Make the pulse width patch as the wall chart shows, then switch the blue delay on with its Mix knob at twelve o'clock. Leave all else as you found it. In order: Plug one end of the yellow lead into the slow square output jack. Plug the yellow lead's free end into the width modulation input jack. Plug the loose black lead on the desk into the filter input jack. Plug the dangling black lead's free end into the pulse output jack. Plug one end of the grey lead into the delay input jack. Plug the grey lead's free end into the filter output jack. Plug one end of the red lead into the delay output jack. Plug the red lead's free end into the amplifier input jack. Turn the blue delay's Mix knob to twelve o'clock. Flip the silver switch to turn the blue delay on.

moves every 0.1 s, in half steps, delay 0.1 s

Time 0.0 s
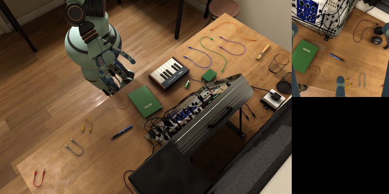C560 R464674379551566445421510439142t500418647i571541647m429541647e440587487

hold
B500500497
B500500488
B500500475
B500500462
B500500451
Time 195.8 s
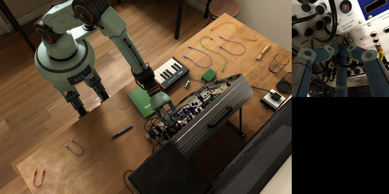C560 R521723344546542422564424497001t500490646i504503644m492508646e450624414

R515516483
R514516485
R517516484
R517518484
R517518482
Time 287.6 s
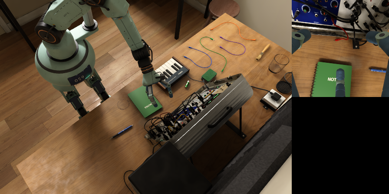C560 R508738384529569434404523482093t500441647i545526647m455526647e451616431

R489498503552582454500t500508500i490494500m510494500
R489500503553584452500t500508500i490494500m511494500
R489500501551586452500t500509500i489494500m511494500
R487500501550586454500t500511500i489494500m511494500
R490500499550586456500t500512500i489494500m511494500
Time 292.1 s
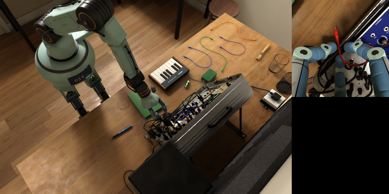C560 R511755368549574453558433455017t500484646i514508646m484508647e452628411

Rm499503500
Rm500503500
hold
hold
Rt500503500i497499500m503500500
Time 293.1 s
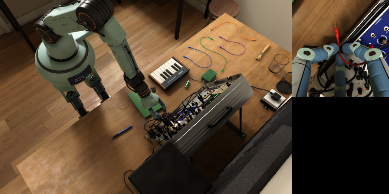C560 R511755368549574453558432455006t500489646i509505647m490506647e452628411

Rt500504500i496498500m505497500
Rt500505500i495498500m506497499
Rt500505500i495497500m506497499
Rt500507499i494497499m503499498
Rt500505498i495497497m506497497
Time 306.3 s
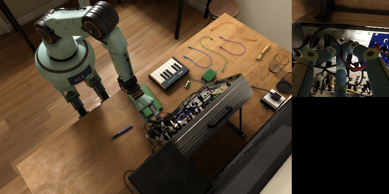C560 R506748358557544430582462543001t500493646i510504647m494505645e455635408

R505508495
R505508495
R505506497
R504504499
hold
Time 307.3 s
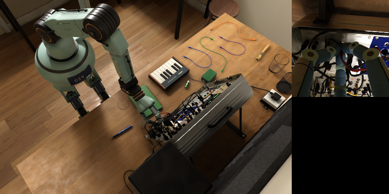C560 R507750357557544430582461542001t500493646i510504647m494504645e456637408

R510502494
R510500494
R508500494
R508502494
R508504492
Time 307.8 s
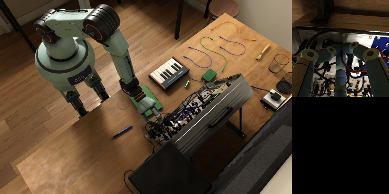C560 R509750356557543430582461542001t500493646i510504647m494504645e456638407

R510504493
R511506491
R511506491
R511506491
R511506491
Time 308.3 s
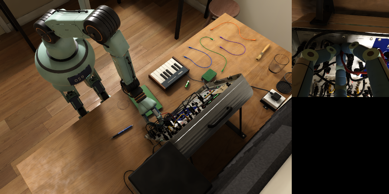C560 R509750355557543430582462542001t500493646i510504647m494504645e456638407

R502500499500500500500
hold
hold
hold
hold
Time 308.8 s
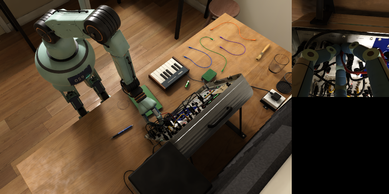C560 R509750355556543430582462542001t500493646i510504647m494504645e456638407

hold
R505502497
R508504494
R511506491
R511506489
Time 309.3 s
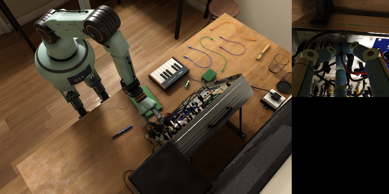C560 R509750355556543430582462542001t500493646i510504647m494504645e457639407

R511506489
R511508489
R513508489
R514508487
R514508487502498501500
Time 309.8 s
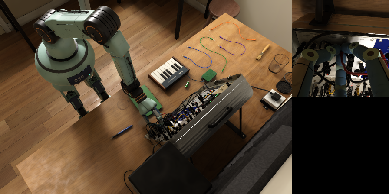C560 R510751355556543430582462542001t500493646i510504646m494504645e457639407

R514508487
R514508487
R514508487
R514510487
hold
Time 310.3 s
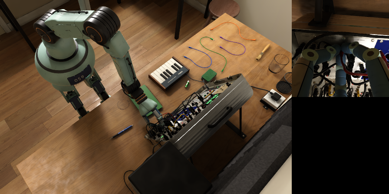C560 R510751354557544430582462543001t500493646i510504646m494504645e457639406

hold
R514510487
hold
hold
R510506493t500516490i478489485m517489487
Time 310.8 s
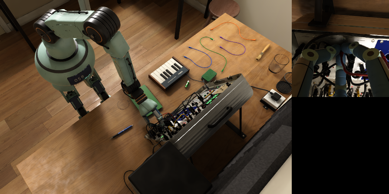C560 R510751354557544430582462543001t500493646i510504646m494504645e457640406

R507504498t500509494i485493490m511493492
R504502501t500498499i497500497m499500499
R501500504t500491500i505505500m492504501
R499500504t500490501i506505501m491505502
Rt500490501i506506501m490506502
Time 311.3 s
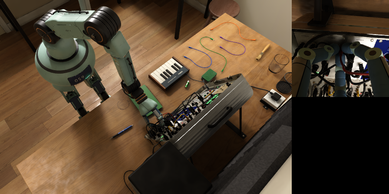C560 R510751355557544430582462543011t500486646i513507646m489506645e457639407

R500500500t500492501i503502501m492505502
Rm494504502
R500498500m495503502
R498498501t500498501
R497498503
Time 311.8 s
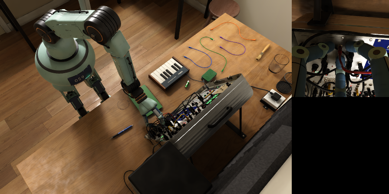C560 R510751355557544430582461543023t500480646i516509647m483510647e456638407

R497498503t500499501m497502501
R498498501t500500501
Rm499501501
Rt500501500
Rt500501500
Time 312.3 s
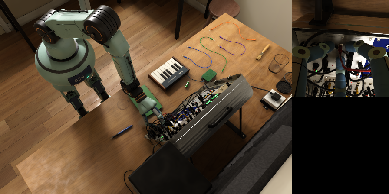C560 R509751356557544430582461543023t500480647i516509647m482510647e456638407

Rt500498500i502501500m497502500
R498498501497498503500t500497500
R497496503494494507500t500497499m497502499
R495496505493494509500i501501500
R494494507493494509500
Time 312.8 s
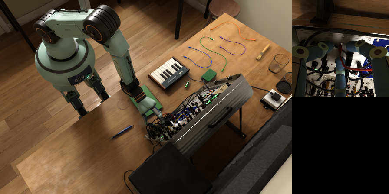C560 R509750356557544431582466546026t500479646i518510647m481511646e456637407

R493494509494496507500
R494494507497498503500
R494494507497498503500
R494494507497498503500t500503499i494497497m504498498
R494494507497498503500t500508497i488493494m511494495
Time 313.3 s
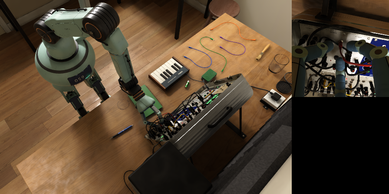C560 R507749358557544431582471550026t500479646i517510646m480511646e456636408

R494494507497498503500t500513494i482490490m517491491
R494494507497498503500i486492492m514492493
R494496507t500494503i510506504m493504504
R500500500500500500500i516509506m488507507
R501500498500500500500t500489505i517510507m487508507
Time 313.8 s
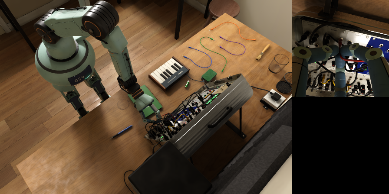C560 R506748359557544431582474551016t500483645i514508645m487508644e455635409

Rt500496502i507504503m494503503
Ri499500500m499501500
hold
Ri497498499
Rt500502500i497498499m502499500
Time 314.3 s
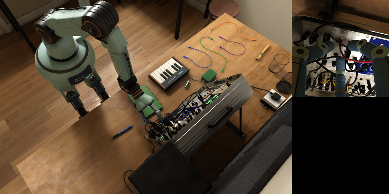C560 R506748359557544431582474551027t500479647i519511647m482511646e455635409

R494496507500498500500t500505498i494496497m506497498
R484488518t500511495i486492493m514492493
R478482525t500517492i479488488m520488488
R478480527t500497502i503502502m497502502
R486484519499500502500t500497503i503502503m497502503
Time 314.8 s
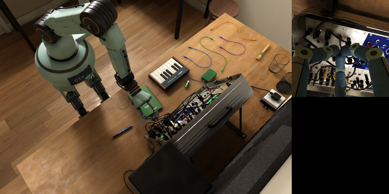C560 R502744364558544431581474552000t500491642i507503641m493503641e454631411

R495494509t500491504i509506505m491506505
Rt500496502i505503503m495503503
Rt500497501
R499498502
R502488509496498505500
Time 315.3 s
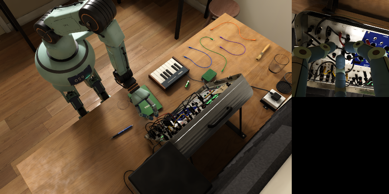C560 R502743365557544431582475552019t500482647i515509647m485509647e454629412

R508478517492494512500
R525470523486486519500
R539464523482480528500
R548462522478478533500
R552462523478478533500
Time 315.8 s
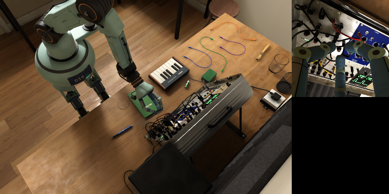C560 R509735371557547433576500565019t500482647i515509647m485509647e451622419

R551468518481480532500
R549474510481480530500
R547488496483484522500
R542502483487488515500
R536510477490492512500
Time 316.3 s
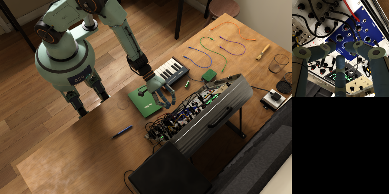C560 R523730372556550434562528574019t500482647i515509647m485509647e452620423

R526510480493494509500
R516506488
hold
hold
hold
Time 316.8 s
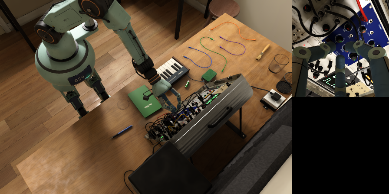C560 R526732369556550434559532574019t500482647i515509647m485509647e453623422

R507506491
R515512483
R518514480
R517514482500498500500
R514514485
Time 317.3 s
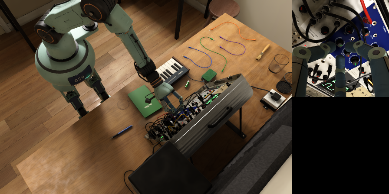C560 R530735365556550434558532575019t500482647i515509647m485509647e455626420

R512510487
R510508488
R507506490
R504504495
hold
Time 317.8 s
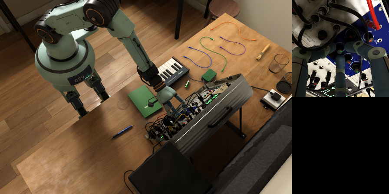C560 R532737362556550434558532575019t500482647i515509647m485509647e457629418

hold
Rt500505500i496497500m504497500
hold
Rt500505500i495497500m505497500
Rt500505500i495497500m505497500
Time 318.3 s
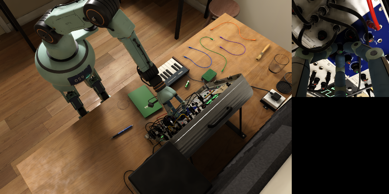C560 R532737362556550434558532575011t500486647i512506647m488506647e457629418

Rt500501500i495498500m505498500
Ri495497500m501500500
Rt500506498i494497497m507496497
Rt500513494i486492491m515492491
Rt500515492i483491488m518490488
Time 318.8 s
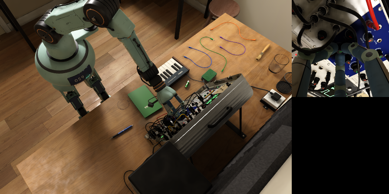C560 R532737362556550434558532575006t500488647i509505647m490505647e457629418

hold
Rt500514493m517490489
hold
hold
hold
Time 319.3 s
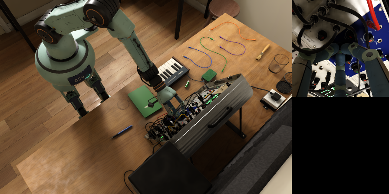C560 R532737362556550434558532575005t500489647i508505647m491505647e457629418

R500500500503504497500
R500500500521518477500
R500500500540534455500
R500500500546542446500
R500502500549544445500
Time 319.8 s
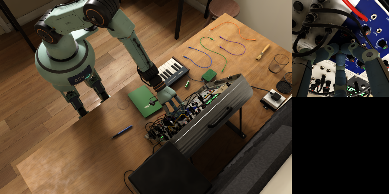C560 R532736362556550434577496563005t500489647i508505647m491506647e457629418

R500502500549542443500
R500502500546540448500t500514493i483490489m518489489
R500502500528524468500t500516492i481489487m520488487
R500502500510508488500t500517491i479488485m522487485
Rt500518490i478487484m523486484
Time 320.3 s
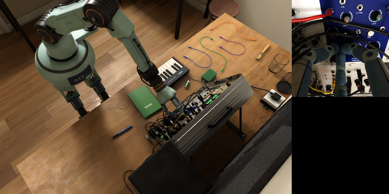C560 R532736362557550435581451533005t500489647i509505647m491506647e457629418

hold
Ri478488484m522486484
Rt500512493i484491489m516490489
Rt500501497i497498496m503497496
Rt500494499i505503499m495502499
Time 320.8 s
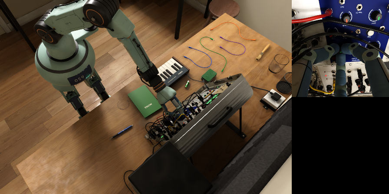C560 R532736362557550435581451533006t500489646i509505647m491506647e456629418

Rt500493500i507504500m493503500
Rt500493501i507504501m493503501
Ri504503501m496502501
Rt500495501i501501500
Rt500496501
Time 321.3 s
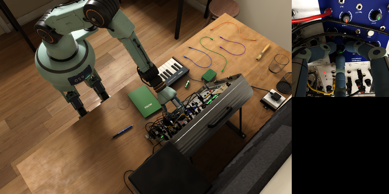C560 R532737362557550435581451533020t500483646i516509647m484509647e457629418

hold
Rt500497501
Rm501500500
R497502503496498505500
R497502503479484523500t500497501
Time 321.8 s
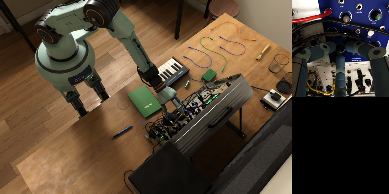C560 R532737362557550435581453534020t500482646i516509646m485509647e457629418

R497500503460466545500
R498500501451458555500t500498501
R500500500451458555500t500500501m499500500
R500500500451458557500t500502500
R500500500454460552500t500503499
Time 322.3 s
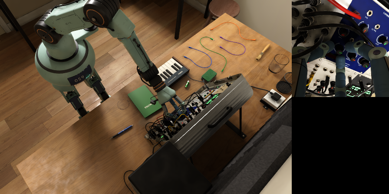C560 R532737362556550434570514570021t500480648i515509646m485509647e457629418

R500500500472474532500
R500500500490492512500i500499500
hold
Ri500499501
Rt500505500i496498501m505498500
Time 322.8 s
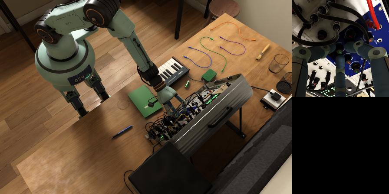C560 R532737362556550434558532575019t500482647i515509646m484509647e457629418

Ri496498500
Rt500505500i495497500m505497500
Rt500505500i495497500m505497500
Rt500500499i495497500m505497500
Ri495497500m503498500
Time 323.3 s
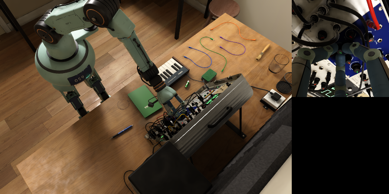C560 R532737362556550434558532574008t500487647i509506648m490506648e457629418

Rt500506498i494496497m506496497
Rt500513495i486492491m514492491
Rt500519491i479488484m521488485
Rt500515493i484491489m516491489
hold
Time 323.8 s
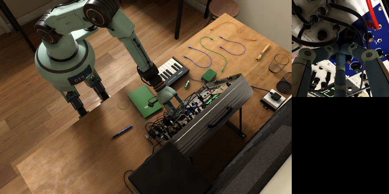C560 R532737362556550434558532575004t500488647i507505647m491505647e457629418

hold
hold
hold
R500500500503502497500
R500500500519518476500
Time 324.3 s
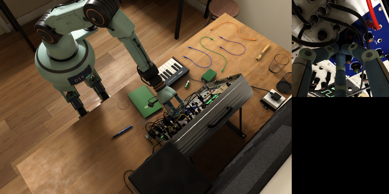C560 R532737362556550434559531574005t500489647i508505647m491506647e457629418

R502500501540534455500
R502502501548540447500
R500502500549544443500i483490489m516489489
R500502500549544443500t500516491i481489486m518488487
R500502500546540448500t500517490i479488484m520486485
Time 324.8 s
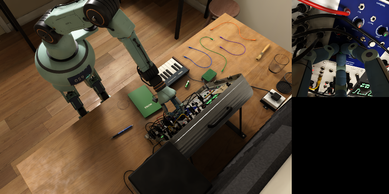C560 R532736362556550434583468547004t500489647i508504647m492506647e457629418

R500502500528524468500t500518490i478488484m521486484
hold
R500502500502502499500
hold
hold
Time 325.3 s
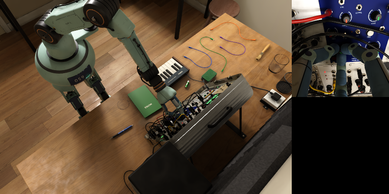C560 R532736362556550435581451533004t500489646i508505647m492507647e457629418

Ri479488484
Rt500512493i485491489m515489489
Rt500501497i497498496m503496496
Rt500494500i506503500m494501500
Rt500493500i507504500m492502500
